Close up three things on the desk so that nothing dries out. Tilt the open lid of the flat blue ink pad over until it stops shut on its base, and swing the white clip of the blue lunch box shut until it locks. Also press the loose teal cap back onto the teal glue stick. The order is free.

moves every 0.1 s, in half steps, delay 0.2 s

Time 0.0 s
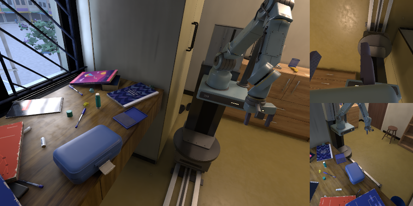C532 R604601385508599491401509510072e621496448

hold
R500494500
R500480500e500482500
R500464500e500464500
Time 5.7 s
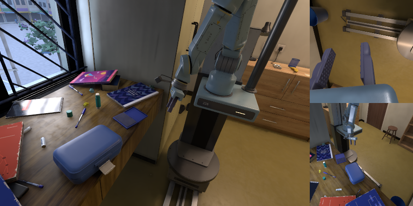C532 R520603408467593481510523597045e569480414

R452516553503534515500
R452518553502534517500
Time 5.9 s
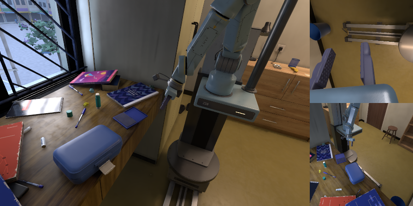C532 R514604414461591488522522595045e568484409

R454520551502532517500
R454520549502532519500e488566440
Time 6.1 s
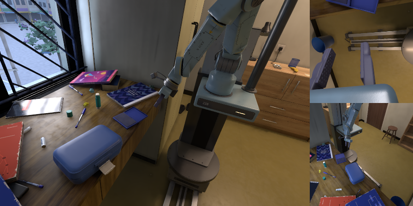C532 R509606420454589494533523591045e567490403

R454520549502532519500e493582429
R459522546502532519500e498596426
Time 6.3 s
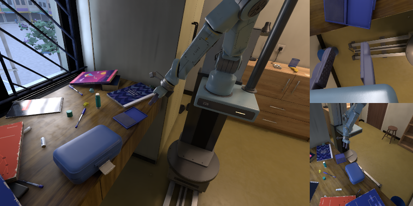C532 R504608426448585501543525587045e565496397

R459528546502530521500e498610426
R462532543501530523500e501622431
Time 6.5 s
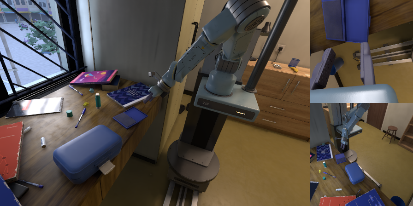C532 R499610431443581508551528582045e564506389

R473532531500526520500e506616442
R483532521499520516500e513604452
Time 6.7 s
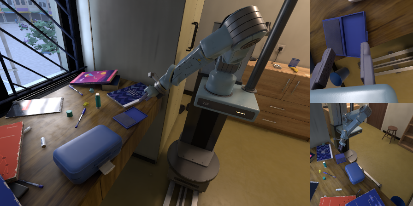C532 R495614436437576515557532575045e564519382

R492522510500512510500
hold
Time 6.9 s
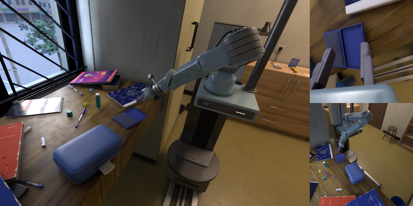C532 R493617439434572520561537570045e565530377

hold
hold
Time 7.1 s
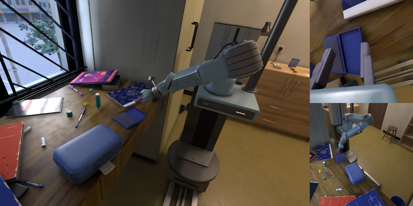C532 R492618439433571521562538569045e566533376

R502534492e512552480
R503564484e523596468
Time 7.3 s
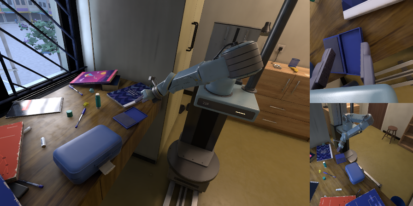C532 R492618439433571521561538569045e566533376

R499560484e522594476
R496536491e517564485
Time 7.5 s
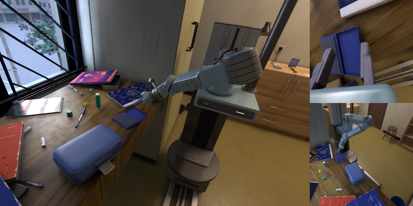C532 R493625437433571521562537570045e568544372

R495522493e512542492
R494512490e510522494
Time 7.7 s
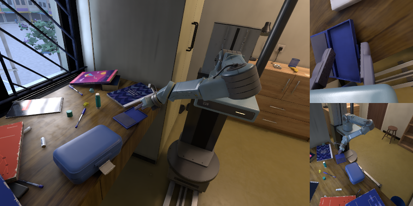C532 R492629436433571521562537569045e570551371

R492506490e505508497
R488504489
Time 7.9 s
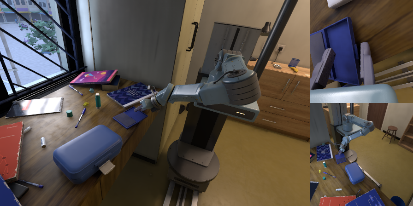C532 R492630436433571522562537569045e571554370

R490488490
R492470492
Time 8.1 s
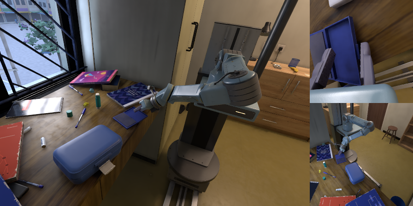C532 R491630435433571522562537569045e572553370

R492452492
R486448487
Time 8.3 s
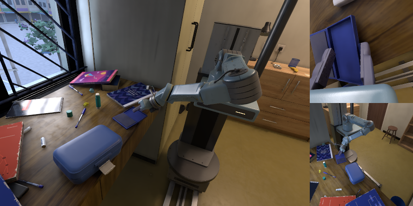C532 R490627434433571521561537569045e571549370

R480448479
R475452474
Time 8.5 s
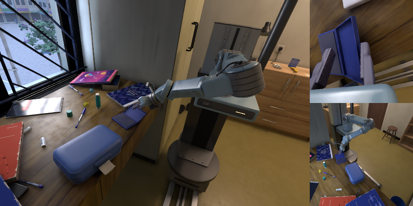C532 R489622432433571521561537569045e571542372

R470460469
R467468464
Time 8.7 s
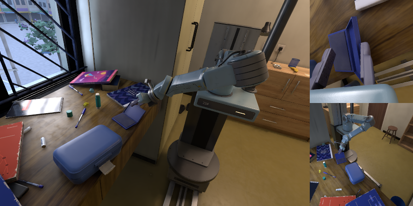C532 R486616429433571521561537569045e571535373

R464478459
R462488457
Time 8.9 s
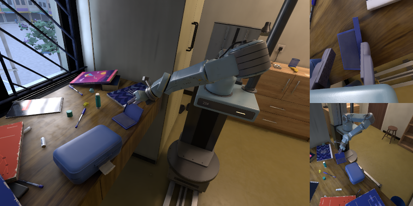C532 R482613426433571521562537569045e570529376

R461502455
R459514454498500502500
